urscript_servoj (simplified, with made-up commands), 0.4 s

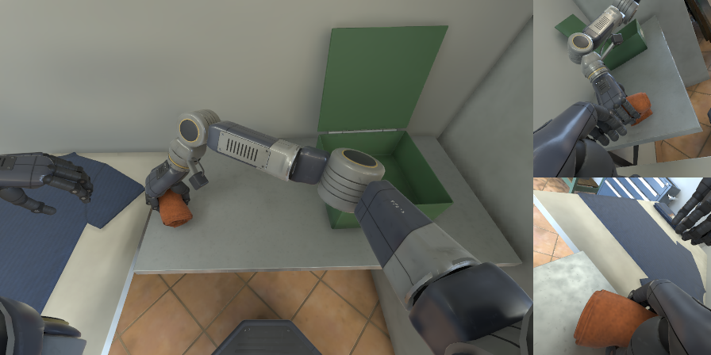R joints -17 74 -72 52 93 -68 -49, 418 236 39, 0 0 -100, -34 94 0, 31, tips 15 23 124, 21 68 126, 4 69 125, -12 64 122, -28 66 109. L joints 91 68 -57 89 110 -106 -63, 354 399 151, 5 -13 -99, -38 92 -14, 53, tips 15 -13 125, 21 -80 125, 4 -81 126, -12 -81 122, -28 -83 109. Torso joints 550. Base. Head 0 52. Camera 109 3 545, 62 0 -78, 0 -100 0
right: servoj([-0.2899, 1.2856, -1.2515, 0.9094, 1.6216, -1.1830, -0.8615])
right: rq_move(173)
right: set_thumb([0.015, 0.023, 0.124])
right: set_index([0.021, 0.068, 0.126])
right: set_middle([0.004, 0.069, 0.125])
right: set_ring([-0.012, 0.064, 0.122])
right: set_little([-0.028, 0.066, 0.109])
left: servoj([1.5796, 1.1803, -0.9968, 1.5560, 1.9240, -1.8514, -1.1078])
left: rq_move(114)
left: set_thumb([0.015, -0.013, 0.125])
left: set_index([0.021, -0.080, 0.125])
left: set_middle([0.004, -0.081, 0.126])
left: set_ring([-0.012, -0.081, 0.122])
left: set_little([-0.028, -0.083, 0.109])
set_torso([0.550])
set_base([0.000, 0.000, 0.0000])
set_head([0.0013, 0.9001])

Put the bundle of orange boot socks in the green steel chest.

right: servoj([-0.2078, 1.3975, -1.2354, 1.0272, 1.6594, -1.2612, -0.7292])
right: rq_move(179)
right: set_thumb([0.014, 0.023, 0.124])
right: set_index([0.021, 0.066, 0.126])
right: set_middle([0.004, 0.068, 0.126])
right: set_ring([-0.012, 0.062, 0.122])
right: set_little([-0.027, 0.064, 0.109])
left: servoj([1.5791, 1.1820, -0.9956, 1.5569, 1.9254, -1.8517, -1.1056])
left: rq_move(113)
left: set_thumb([0.015, -0.012, 0.125])
left: set_index([0.020, -0.080, 0.125])
left: set_middle([0.004, -0.082, 0.126])
set_base([0.000, 0.000, 0.0003])
